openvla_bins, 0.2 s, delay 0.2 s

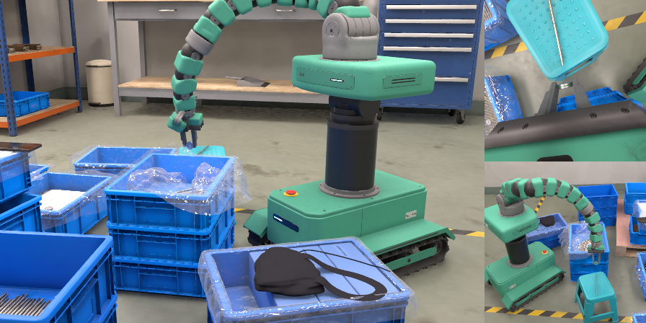R -194 -67 1977, 6 82 56, 97 8 -22, 28. Camera 812, 0 -96 -28

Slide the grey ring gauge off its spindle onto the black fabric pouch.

128 114 99 131 129 137 0
